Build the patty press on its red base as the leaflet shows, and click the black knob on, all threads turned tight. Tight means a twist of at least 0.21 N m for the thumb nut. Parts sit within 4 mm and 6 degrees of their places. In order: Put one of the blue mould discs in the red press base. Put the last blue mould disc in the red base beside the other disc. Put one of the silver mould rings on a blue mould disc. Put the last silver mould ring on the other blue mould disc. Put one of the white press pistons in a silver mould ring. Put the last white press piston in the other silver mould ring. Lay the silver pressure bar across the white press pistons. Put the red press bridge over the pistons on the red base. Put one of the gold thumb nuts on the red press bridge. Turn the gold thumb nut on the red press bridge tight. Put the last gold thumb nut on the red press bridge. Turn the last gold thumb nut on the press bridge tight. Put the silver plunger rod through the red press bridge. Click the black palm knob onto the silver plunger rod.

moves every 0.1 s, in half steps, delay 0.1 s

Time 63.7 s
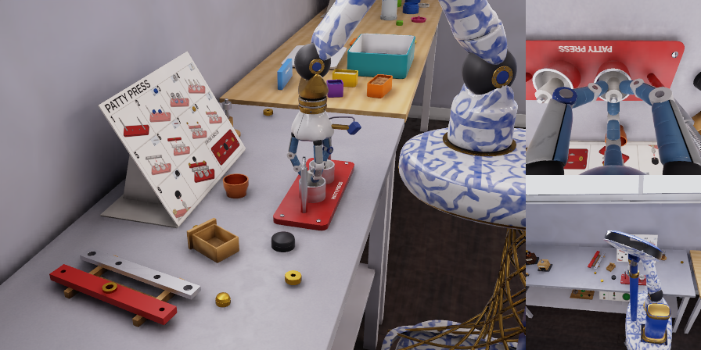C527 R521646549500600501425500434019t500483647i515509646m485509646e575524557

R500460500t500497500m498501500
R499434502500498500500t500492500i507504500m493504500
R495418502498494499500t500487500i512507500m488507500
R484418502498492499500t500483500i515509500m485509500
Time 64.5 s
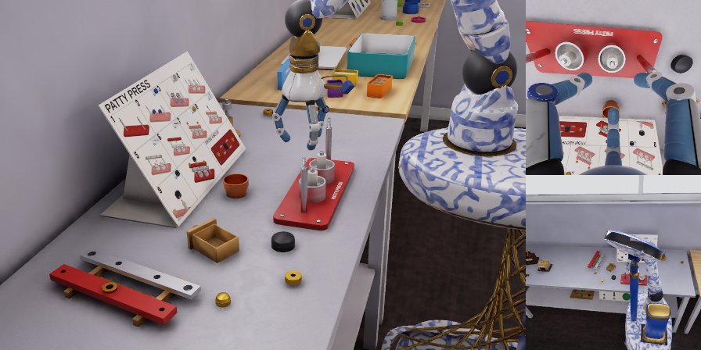C527 R515624550500600500430500428067t500458647i536521647m465521647e584520560

R433526510500490500500
R452534506499492502500
R477530504499494502500
R493516501
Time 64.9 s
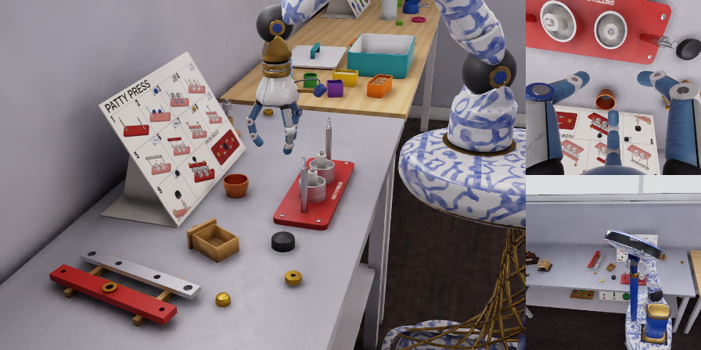C527 R502628552501600500436500424071t500456647i538522646m462522647e572526560

R497506501
hold
hold
hold
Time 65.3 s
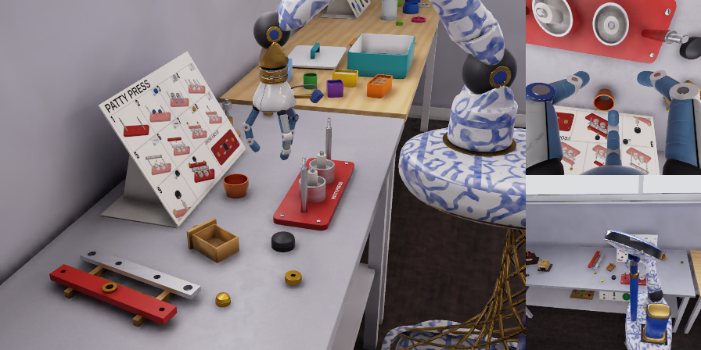C527 R501630552500600500437500423071t500456647i538522646m462522647e571527560

B501504500
B502511500
B504519500
B505526500
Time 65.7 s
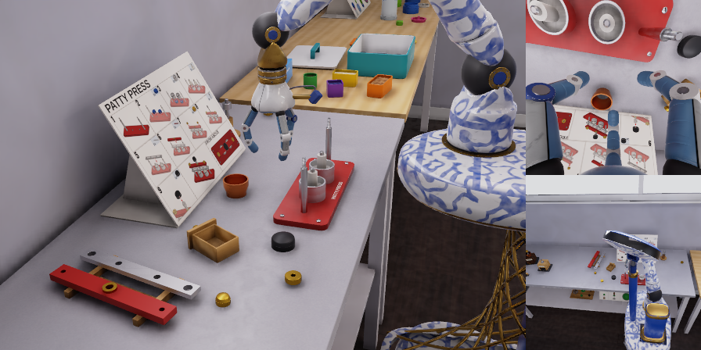C527 R500630551500600499437500423071t500456647i538522646m462522647e570527559

R500500500 B507534500
B509540500
B510546500
B511550500
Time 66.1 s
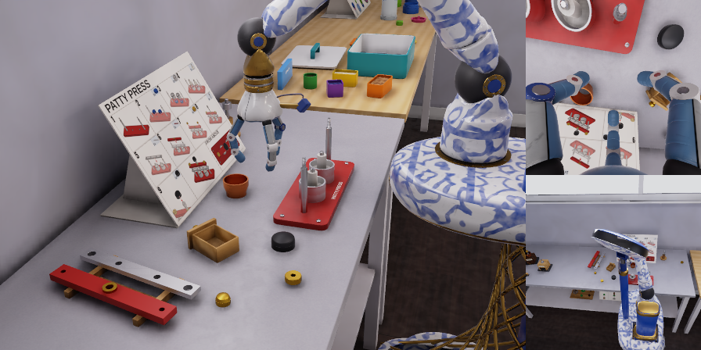C527 R492630537500600500437500423071t500456647i538522646m462522647e563527547

B512554500
B512557500
B512559500
B513559500
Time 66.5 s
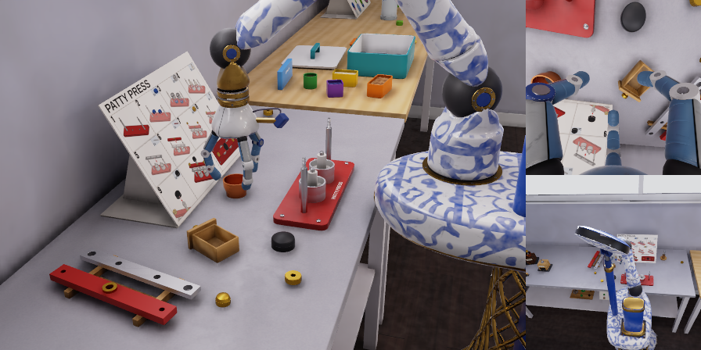C527 R479630517500600500437500423071t500456647i538522646m462522647e551527527

B513558501
B512556500
B511553500
B510549500
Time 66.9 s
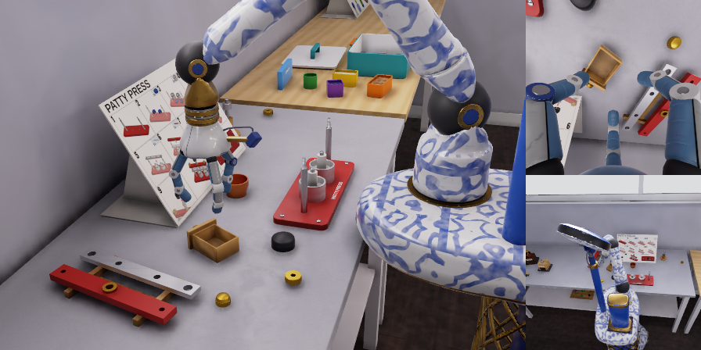C527 R468631498500600500437500423071t500456647i538522646m462522647e538527506

B509544500
B508538500
B507531500
B506523500
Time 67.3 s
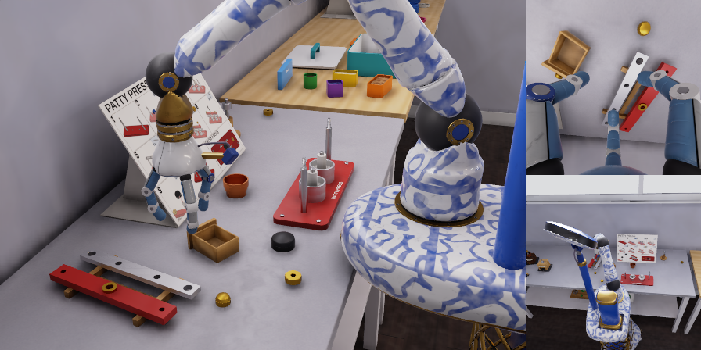C527 R457631480500600500437500423071t500456647i538522646m462522647e528527489

B504516500
B501508500
hold
hold
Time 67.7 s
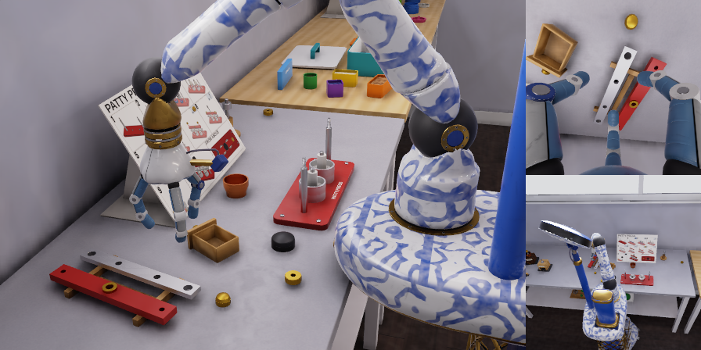C527 R454631475500600500437500423071t500456647i538522646m462522647e524527483

hold
hold
hold
hold
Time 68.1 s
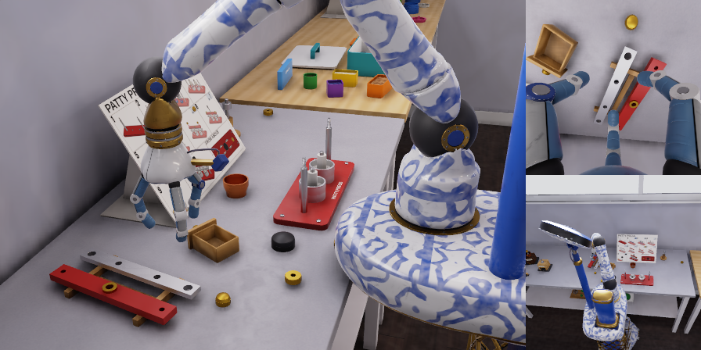C527 R455630475500600500437500423071t500456647i538522646m462522647e524527483

hold
R488512502500498500500
R474528505500496500500
R453548509500490500500
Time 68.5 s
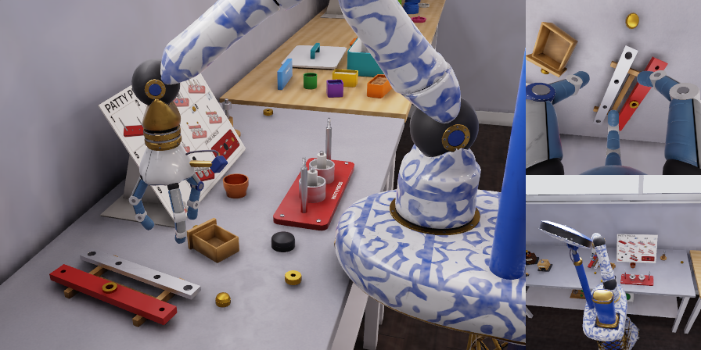C527 R453632475500600500437500422071t500456647i538522646m462522647e523528483

R441564513500486500500
R435572512499484502500
R437568511499484502500
R451552508499488502500
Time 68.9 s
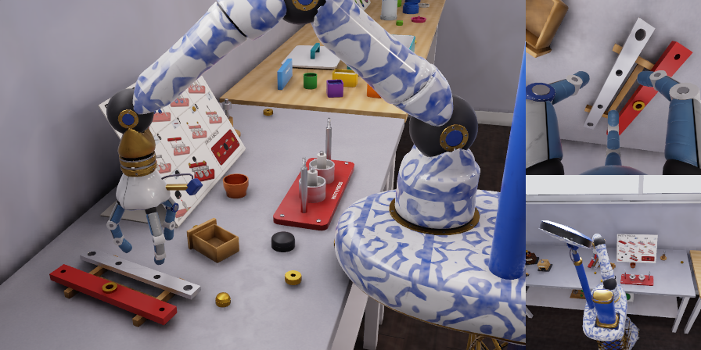C527 R441645478501600500445500416072t500456647i538522646m462522647e511538484

R467534506
R483516504
hold
hold
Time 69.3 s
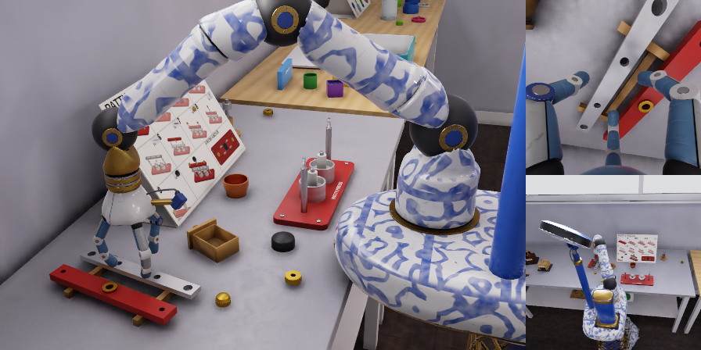C527 R435652479501600500449500414072t500456647i538522646m462522647e503547485

hold
R496514500499498502500t500506500i495497500m505497500
R491528501500496500500t500511500i490495500m510494500
R491534501500496500500t500512500i490494500m510494500
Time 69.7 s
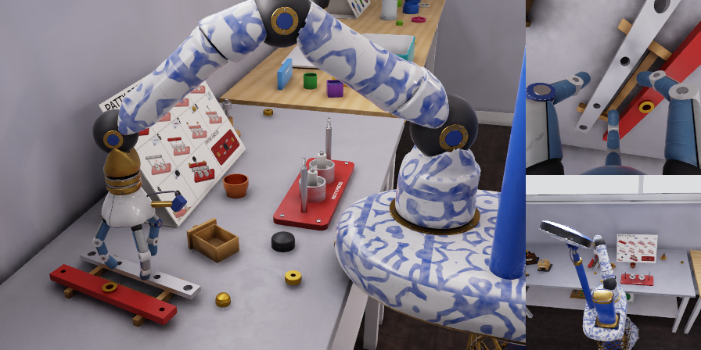C527 R434653479500600499449500414069t500457647i537521647m463521647e503547485

R494530500t500513500i490494500m511494500
R498520499t500513500i490494500m511494500
R500508500t500512500i490494500m511494500
Rt500503498i497498499m501499499
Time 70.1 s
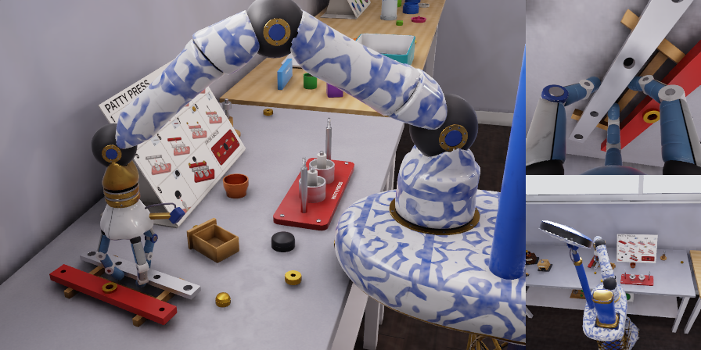C527 R433659479500600500451500413039t500472648i524515647m477515647e500551485

Rt500507496i496495497m504495497
Rt500512494i491491494m509491494
Rt500515494i488490493m512489493
R500500500i490490495
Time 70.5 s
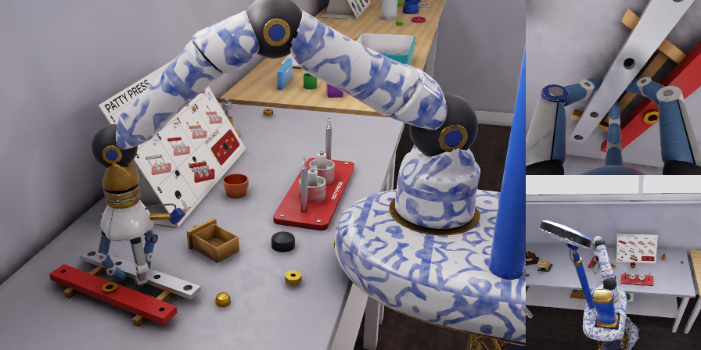C527 R433659479500600500451500413036t500473647i521514646m479514646e500551485

Rt500514495i494490496m507490496
R500496500i496490497m505490497
R500478500500502500500
R504456502500506500500m504489497
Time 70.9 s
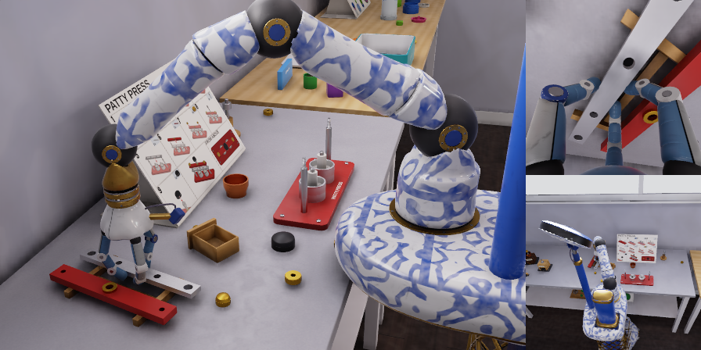C527 R433659479500600500450500413032t500472647i518513644m483513645e500551485

R519432506500512500500i492493496m508492495
R538416513500520500500
R564420524500526500500
R589436532501530498500
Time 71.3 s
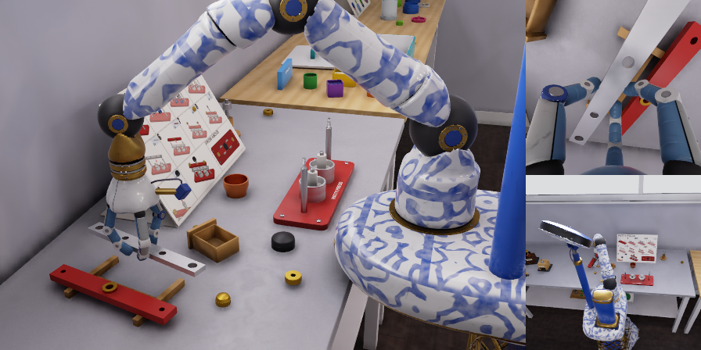C527 R438644481499600499441499419030t500473647i516513644m484514644e507542486

R606454541501534498500
R613464550501538498500
R613470567501542498500
R606472580502544496500
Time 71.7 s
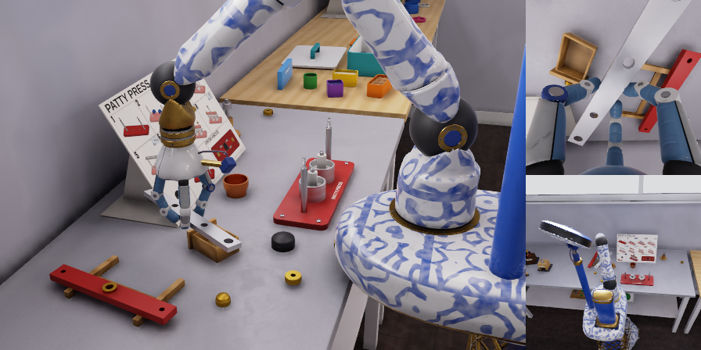C527 R460635490499600499423499437029t500473647i515514644m485513643e524527488

R598472589500544496500
R590470597499544497500
R585470604501546498500
R582472607502546496500
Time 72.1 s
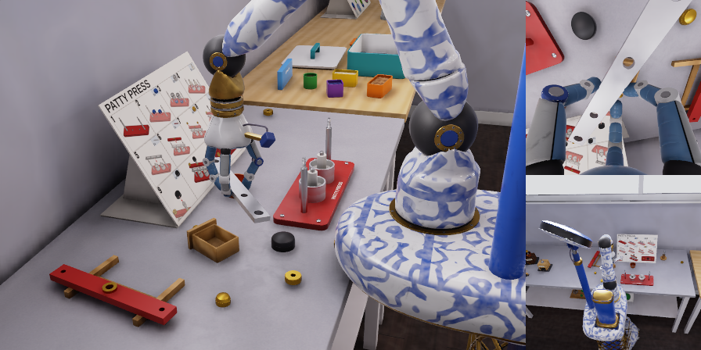C527 R478630506499600499408499460029t500473647i515514644m485513643e541518492

R578472607502544496500
R576472611501544498500
R573472612501542498500
R573474612501540498500
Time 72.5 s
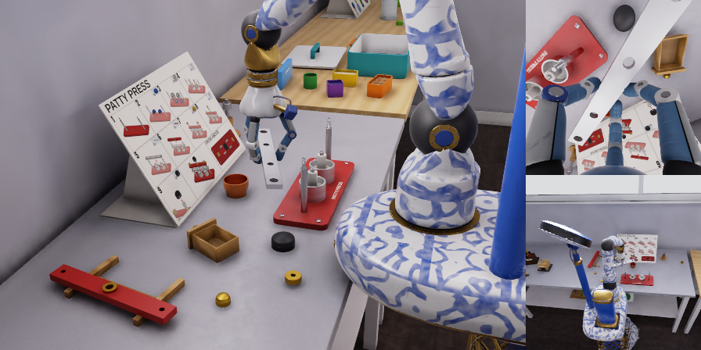C527 R497624532499600499400499496029t500473647i515514644m485513643e552515496

R573474614501538498500
R570476610501536498500
R562486596503530499500
R549500576503522497500
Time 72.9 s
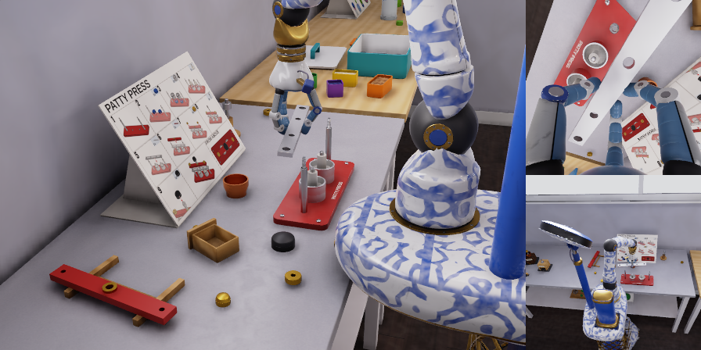C527 R512619554499600499402499522029t500473647i515514644m485513643e555515500

R529516546503514497500
R513524522501508498500
R504518506
R502506501
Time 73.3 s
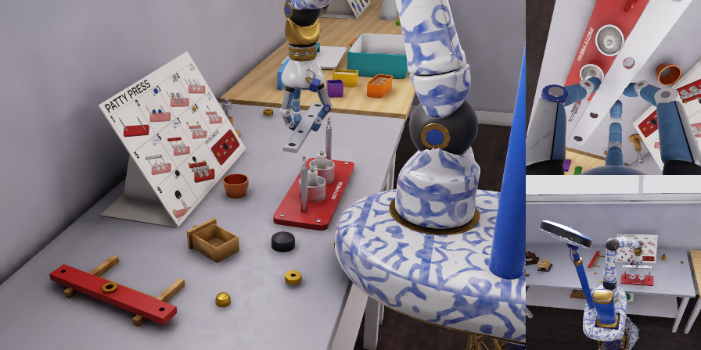C527 R517622563500600499405500531029t500473647i515514644m485513643e552516504

hold
hold
R514500497499500497500
R528502494495500496500
R531504493495500496500
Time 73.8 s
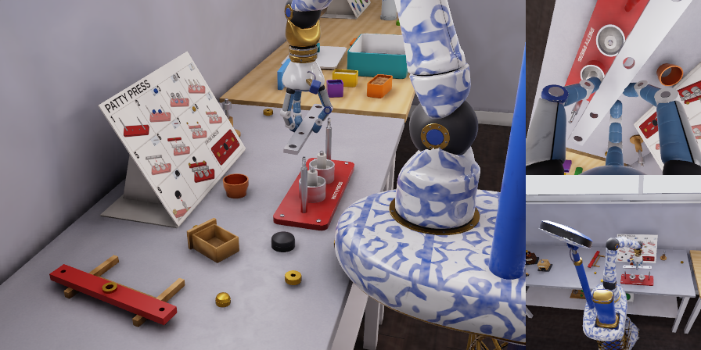C527 R518623563501600499405501531029t500473647i515514644m485513643e552516505

R524506495495500496500
R514508497
R506512500
R502518501e483506504
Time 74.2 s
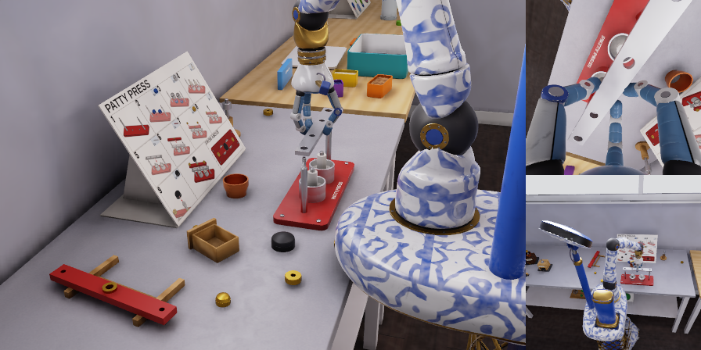C527 R523625561503600496405504531029t500473647i515514644m485513643e553516505

R500524500
R498522499
R500518500
hold
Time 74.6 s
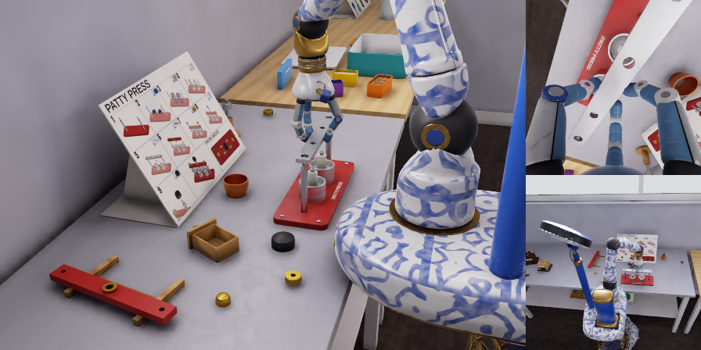C527 R523629562504600496405505531029t500473647i515514644m485513643e549517506

R501502498
hold
hold
R499502502500502500500
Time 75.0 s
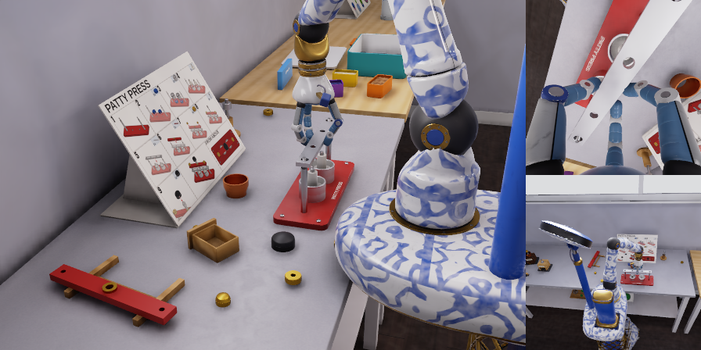C527 R524631561503600496405505531029t500473647i515514644m485513643e549518507

R499504502
R500508500
R500514500
R500524500
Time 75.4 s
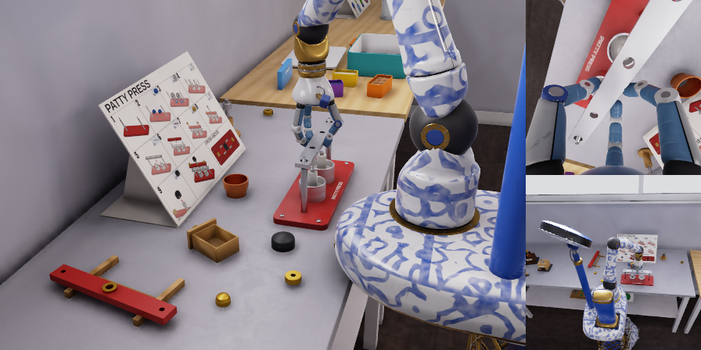C527 R523632562503600496405505532029t500473647i515514644m485513643e548518507

R500530500
R502530501
R502528501
R500524500
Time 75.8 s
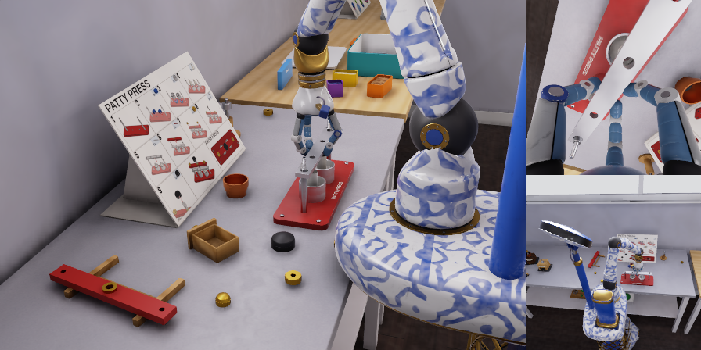C527 R523638562504600496405505532029t500473647i515514644m485513643e544520510

R501518498
R501508498
R500502500
hold
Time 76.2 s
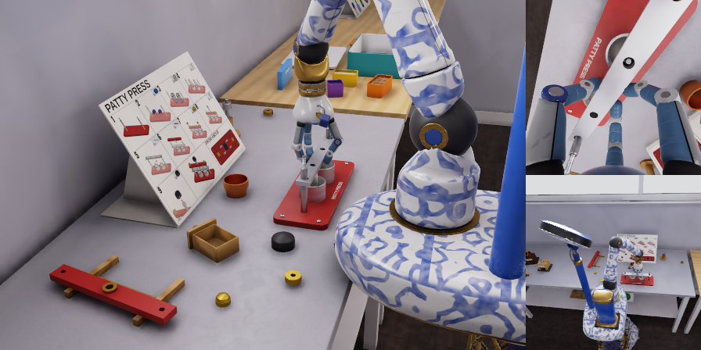C527 R523642561503600496405505532029t500473647i515514643m485513643e542521512

hold
R500502500t500511496i496494498m504494498
Rt500504499i499498499m501498499
R500502500t500499500i501500500m499500500
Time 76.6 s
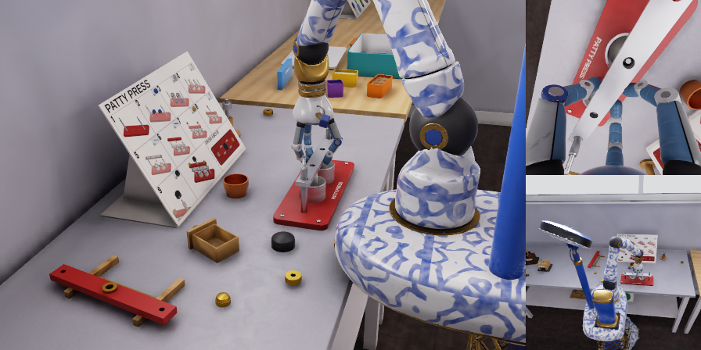C527 R523643562503600496405504532029t500473647i515514643m485513643e542521512

R502496501t500499500i501500500m499500500
R502476501t500499500i502501500m498501500
R498454499500498500500t500498499i502501500m498501500
R487446490500494500500t500495500i506503501m494502501
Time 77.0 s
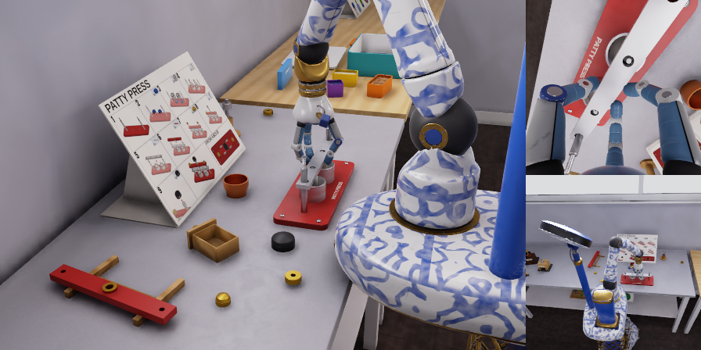C527 R524642562503600496405505532032t500470648i516515644m484514644e543521512

R469448481500488500500t500490499i513505502m486505502
R439462464498482499500t500487499i518507502m481507502
R414478450497476501500t500487500i518507502m481508502
R397496439499470502500i513505501m487505501
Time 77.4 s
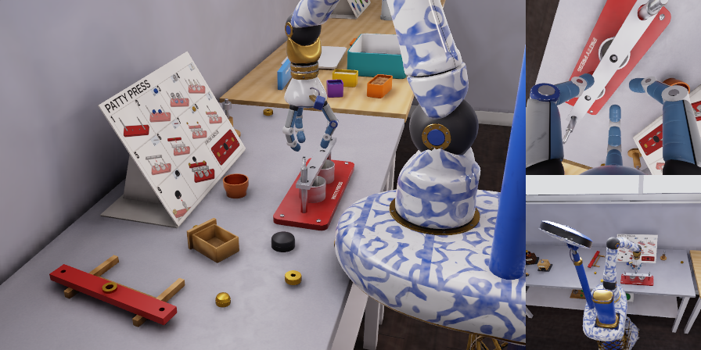C527 R517631558503600496403504524056t500460647i528519646m472519645e547518506

R391508434501468503500t500496500
R390514432500466504500
R390516432500464504500
R393518429500462504500i501500500
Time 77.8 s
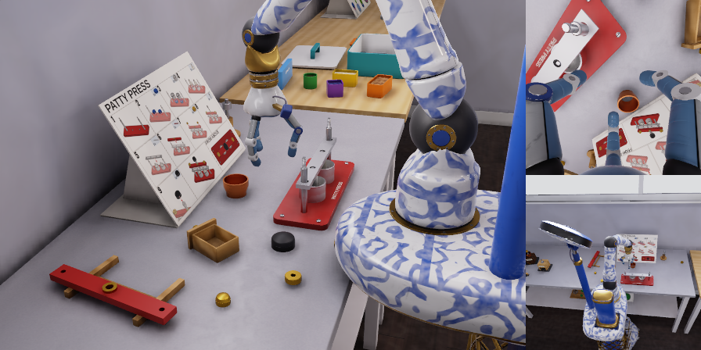C527 R494631544503600497400503501078t500452647i540524647m459524646e540520502

R395518423500462504500
R398518416500460504500
R402518413500460504500
R408518409500460504500e449528471
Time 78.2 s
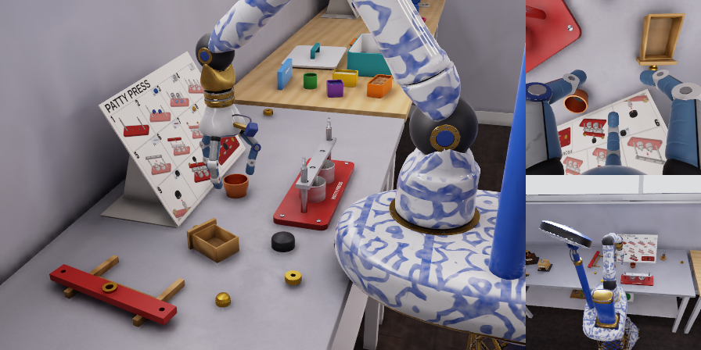C527 R472635528502600499404502474079t500452647i541524647m459524646e529524499

R412518404500460504500e450530465
R418518400501460503500
R421518397499462502500
R427518393499462502500
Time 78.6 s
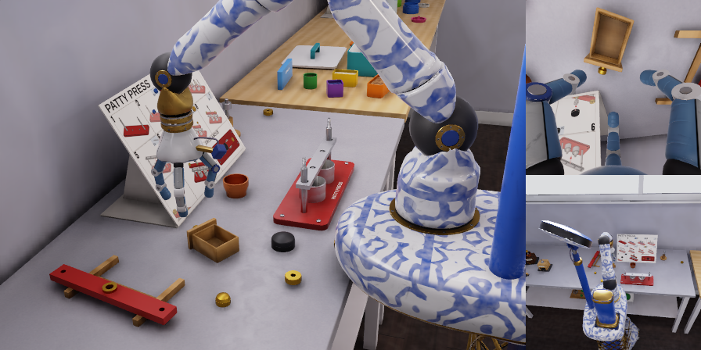C527 R453639508501600500415501447079t500452647i541524647m459524646e518531492

R430516390498464504500
R433516389498466504500
R433518389499466502500
R436520396499470502500
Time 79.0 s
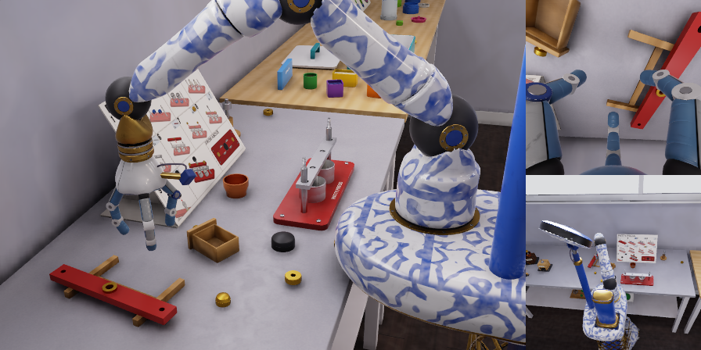C527 R438642484501600500432501427079t500452647i541524647m459524646e509540485

R444522408499476502500
R462526435499482502500
R478528463499488502500
R490518487
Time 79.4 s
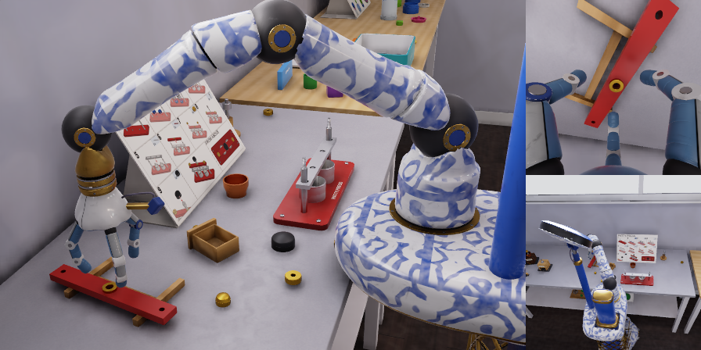C527 R427647465501600501447501415079t500452647i541524647m459524646e500553477

hold
hold
hold
hold
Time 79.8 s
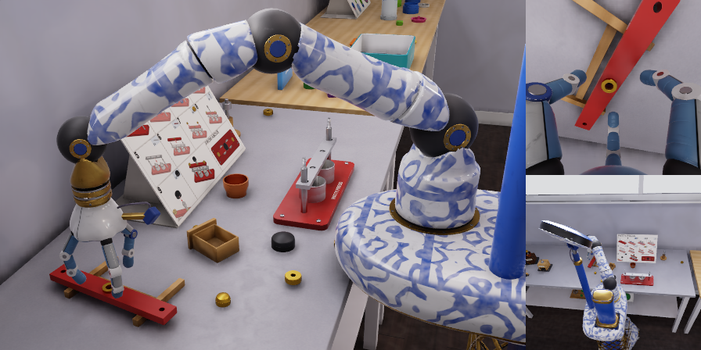C527 R426649463500600500449500414079t500452647i541524647m459524646e499555476

R494518500500498500500t500503500i498499500m502499500
R487536499t500508500i493496500m507496500
R487546499500498500500t500512500i490494500m510494500
R493540501t500512500i490494500m510494500
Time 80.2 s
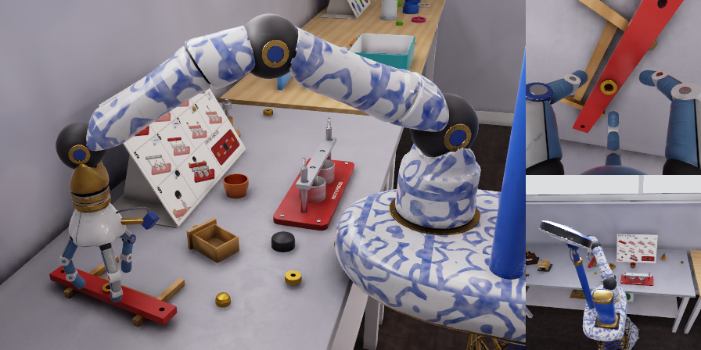C527 R424653463501600500449501414074t500455647i539523647m461523647e498558476

R497526501t500512500i490494500m510494500
R500512500t500512500i490494500m510494500
Rt500503500i490494500m510494500
Rt500504498i497497498m503497498
